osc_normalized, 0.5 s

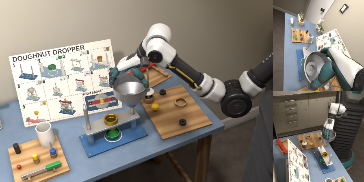R 553 -225 266, 0 1 -100, 98 -19 0, 96, tips 15 -18 120, 21 111 121, 4 111 123, -13 109 120, -29 104 102. Base. Camera 407 693 1000, 10 -77 -63, -99 -9 -5

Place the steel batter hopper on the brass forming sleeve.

[0.446, -0.015, -0.249, 0.003, 0.009, 0.022, -1.00, 0.000, 0.000, 0.000, 0.000, 0.000, 0.000, 0.000, 0.000, 0.000, 0.000, 0.000, 0.000, 0.000, 0.000, 0.000, 0.000, 0.000, 0.000]
